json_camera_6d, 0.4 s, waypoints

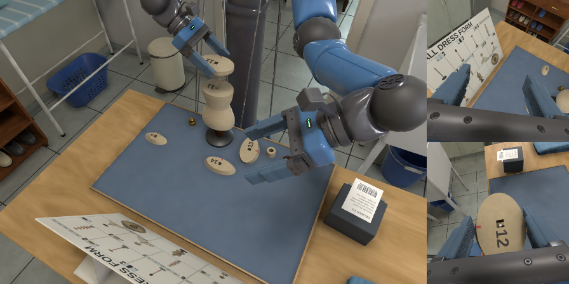R 9 -218 812, 72 66 22, -48 70 -53, 75. L 70 21 508, -81 32 49, 7 -78 62, 82. Base. Camera 821, -5 -62 -78
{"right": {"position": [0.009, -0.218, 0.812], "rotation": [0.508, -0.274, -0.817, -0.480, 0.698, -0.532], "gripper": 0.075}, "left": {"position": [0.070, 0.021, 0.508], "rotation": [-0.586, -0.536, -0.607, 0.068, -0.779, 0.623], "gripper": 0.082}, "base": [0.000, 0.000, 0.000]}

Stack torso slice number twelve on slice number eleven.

{"right": {"position": [0.010, -0.195, 0.840], "rotation": [0.507, -0.274, -0.817, -0.480, 0.698, -0.532], "gripper": 0.067}, "left": {"position": [0.070, 0.021, 0.508], "rotation": [-0.586, -0.536, -0.607, 0.068, -0.780, 0.623], "gripper": 0.082}, "base": [0.000, 0.000, 0.000]}
